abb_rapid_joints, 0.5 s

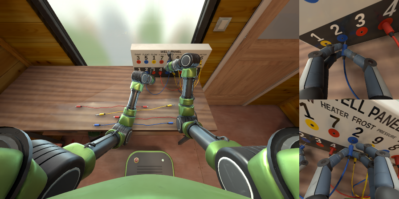R joints -2 31 111 34 -102 67, 716 -143 176, 83 -1 -56, 24 -89 37, 10, tips 0 -8 145, 12 24 147, -12 13 148. L joints -19 23 101 20 -81 74, 710 11 64, 81 7 -58, -18 -91 -37, 3, tips 0 -4 141, 12 -25 147, -12 -23 150. Torso joints 445. Base. Head 0 56. Camera 105 0 638, 55 0 -83, 0 -100 0
T_ROB_R: MoveAbsJ [-2.0,30.5,111.1,34.5,-102.2,67.3], vmax, fine, tool0;
T_ROB_R: g_MoveTo 9.9;
T_ROB_R: Set_thumb [0.0,-8.5,145.1];
T_ROB_R: Set_index [11.5,24.2,146.6];
T_ROB_R: Set_middle [-11.5,12.9,147.5];
T_ROB_L: MoveAbsJ [-19.4,23.3,101.3,19.6,-81.3,74.4], vmax, fine, tool0;
T_ROB_L: g_MoveTo 2.6;
T_ROB_L: Set_thumb [0.0,-3.8,140.9];
T_ROB_L: Set_index [11.5,-24.5,146.6];
T_ROB_L: Set_middle [-11.5,-22.6,149.9];
Set_torso [445.0];
Set_base [0.0,0.0,0.0];
Set_head [0.1,56.2];

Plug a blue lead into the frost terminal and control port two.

T_ROB_R: MoveAbsJ [-2.1,32.8,107.0,34.2,-100.8,66.4], vmax, fine, tool0;
T_ROB_R: g_MoveTo 0.0;
T_ROB_R: Set_thumb [0.0,2.0,140.8];
T_ROB_R: Set_index [11.5,24.8,146.5];
T_ROB_R: Set_middle [-11.5,-6.9,139.0];
T_ROB_L: MoveAbsJ [-21.9,28.4,95.9,11.2,-81.7,87.3], vmax, fine, tool0;
T_ROB_L: g_MoveTo 0.0;
T_ROB_L: Set_thumb [0.0,-18.1,131.8];
T_ROB_L: Set_index [11.5,-24.5,146.1];
T_ROB_L: Set_middle [-11.5,9.9,136.6];
Set_base [-0.1,0.0,0.0];
